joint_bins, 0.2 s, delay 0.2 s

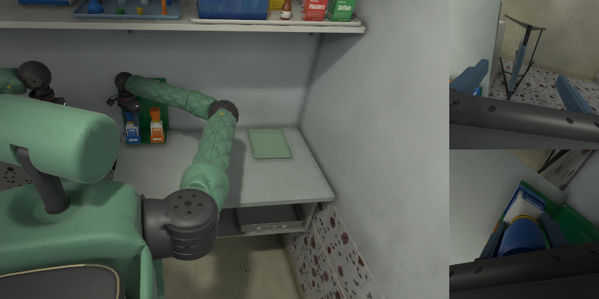R joints 86 24 -87 78 86 -90 102, 910 -43 128, -1 0 -100, 74 67 0, 55. L joints 103 52 -85 128 -75 97 -103, 578 171 323, 0 0 -100, 0 100 0, 110. Torso joints 652. Camera -353 -207 957, 75 -18 -63, -19 -98 6

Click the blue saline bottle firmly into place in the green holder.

130 129 131 130 129 126 131 125 128 128 128 129 128 128 129 255 128
